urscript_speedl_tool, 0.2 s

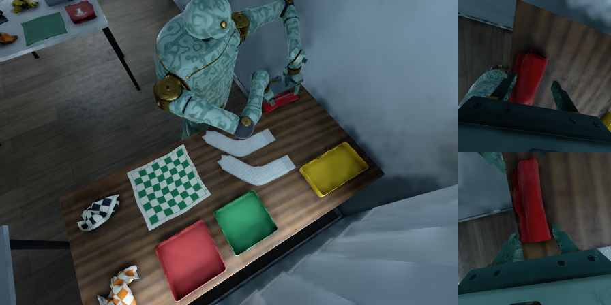R 218 919 755, 38 90 19, 49 -2 -87, 70. L 353 917 827, 15 98 -9, 49 -15 -86, 71. Base. Camera 1005, 0 91 42, 100 0 0

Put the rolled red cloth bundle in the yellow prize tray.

speedl(in_tool([-0.007, 0.035, 0.058, 0.10, 0.18, 0.01]), a=5) # right
rq_move(76) # right
speedl(in_tool([-0.014, 0.032, 0.057, 0.35, 0.28, 0.04]), a=5) # left
rq_move(75) # left
set_base([0.000, 0.000, 0.00])
